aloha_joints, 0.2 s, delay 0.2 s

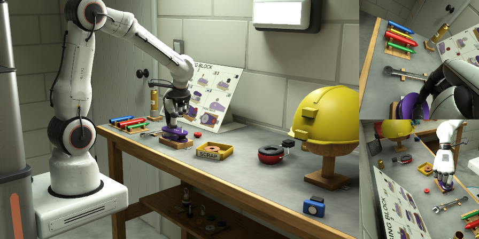R joints 3 5 119 31 55 -104, 542 103 57, -2 0 -100, 53 85 -1, 2, tips 25 50 154, 26 82 157, 9 64 89, -14 61 79, -31 59 73. Torso joints 457. Base. Camera -511 -1127 533, 64 72 -26, 74 -67 -1
[0.049, 0.090, 2.072, 0.543, 0.956, -1.823, 0.01, 0.025, 0.050, 0.154, 0.026, 0.082, 0.157, 0.009, 0.064, 0.089, -0.014, 0.061, 0.079, -0.031, 0.059, 0.073, 0.457, 0.000, 0.000, 0.000]

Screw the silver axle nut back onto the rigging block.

[-0.044, -0.056, 2.241, 0.530, 0.539, -1.152, 0.00, 0.025, 0.056, 0.151, 0.028, 0.074, 0.153, 0.009, 0.064, 0.089, -0.014, 0.061, 0.079, -0.030, 0.059, 0.073, 0.457, 0.000, 0.000, 0.000]
